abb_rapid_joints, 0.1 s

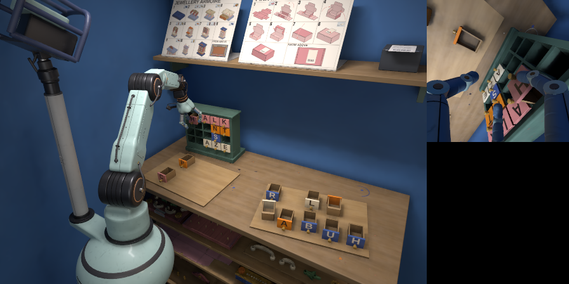R joints -22 35 70 -11 54 29, 630 224 253, 31 0 -95, 95 -2 31, 71, tips 0 -43 146, 38 21 147, -37 22 147. Torso joints 307. Base. Camera -456 -703 871, 72 52 -47, 56 -83 -6
MoveAbsJ [-22.4,35.4,69.8,-11.2,53.5,28.7], vmax, fine, tool0;
g_MoveTo 70.7;
Set_thumb [0.0,-43.4,146.4];
Set_index [37.8,21.4,146.9];
Set_middle [-37.3,21.7,146.6];
Set_torso [307.1];
Set_base [0.0,0.0,0.0];

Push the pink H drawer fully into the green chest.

MoveAbsJ [-21.3,34.2,73.5,-12.9,47.7,29.8], vmax, fine, tool0;
g_MoveTo 70.8;
Set_thumb [0.0,-42.9,146.5];
Set_index [37.7,21.4,147.0];
Set_middle [-37.2,21.8,146.5];
Set_base [0.0,-0.2,0.0];
